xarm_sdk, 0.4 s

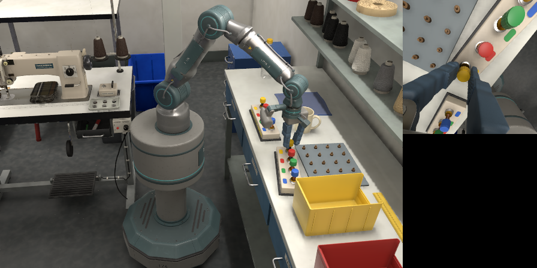R 528 -222 80, 0 -1 -100, -90 -43 1, 24. Camera 357 -1580 1025, -10 82 -56, 99 12 0
arm.set_servo_cartesian([527.9, -221.8, 79.9, 179.6, -0.5, -64.6])
arm.set_gripper_position(224)

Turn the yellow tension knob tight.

arm.set_servo_cartesian([527.9, -210.5, 80.5, 180.0, -0.4, -120.2])
arm.set_gripper_position(134)
